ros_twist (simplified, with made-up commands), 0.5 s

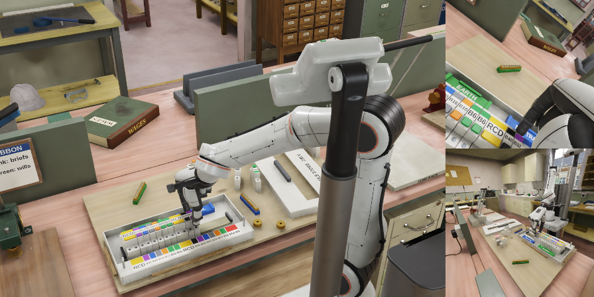R 501 193 104, 1 1 -100, 100 0 1, 25, tips 20 36 176, 21 101 178, 9 64 89, -15 61 79, -31 59 72. Base. Camera -524 566 1009, 77 -36 -53, -44 -90 -3

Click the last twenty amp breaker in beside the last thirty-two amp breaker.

twist: {linear: {x: 0.055, y: -0.155, z: 0.057}, angular: {x: 0.00, y: 0.00, z: 0.00}}
gripper: {position: 0.043}
thumb: {thumb_x: 0.002, thumb_y: -0.027, thumb_z: 0.000}
index: {index_x: 0.000, index_y: 0.019, index_z: 0.000}
middle: {middle_x: 0.000, middle_y: -0.005, middle_z: 0.028}
ring: {ring_x: 0.001, ring_y: -0.007, ring_z: 0.022}
little: {little_x: 0.000, little_y: -0.006, little_z: 0.016}
cmd_vel: {linear: {x: 0.000, y: 0.000}, angular: {z: 0.000}}
